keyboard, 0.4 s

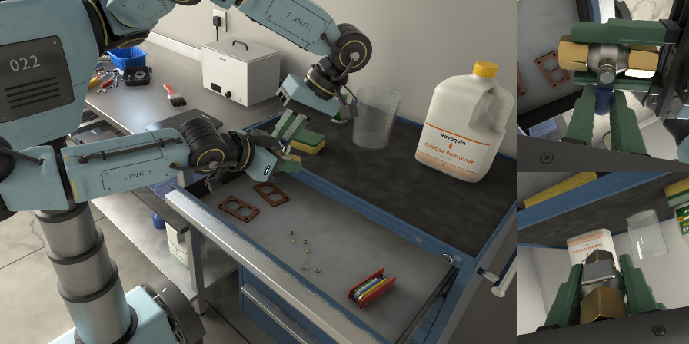R 66 413 626, 72 46 51, -56 -4 83, 33. L 50 377 649, -51 86 -4, -79 -49 -35, 15. Camera 1517, 1 58 82, 100 -2 0

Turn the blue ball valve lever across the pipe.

R> w1 z26 L> r1 x15
